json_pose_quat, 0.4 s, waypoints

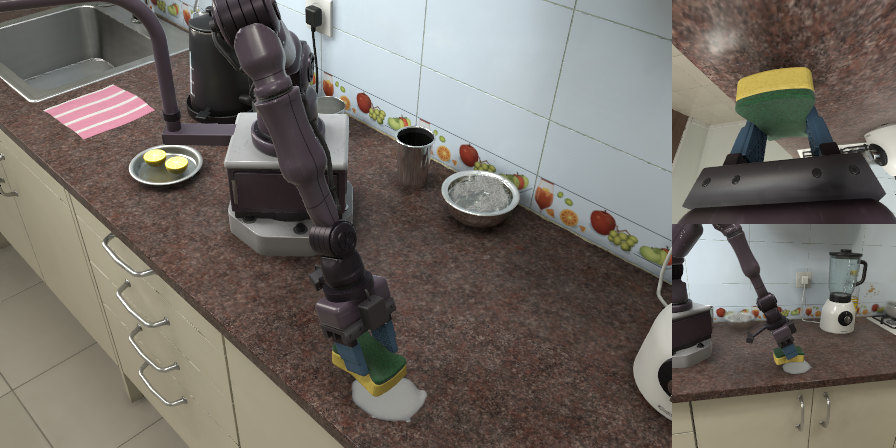R 394 144 69, 30 30 -91, -70 71 0, 48. Camera 1031 114 815, -78 -2 -63, -3 100 0
{"arm": {"position": [0.394, 0.144, 0.069], "rotation": [0.200, -0.371, 0.903, 0.083], "gripper": 0.048}}

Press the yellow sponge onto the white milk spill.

{"arm": {"position": [0.417, 0.170, 0.042], "rotation": [0.205, -0.308, 0.927, 0.069], "gripper": 0.047}}
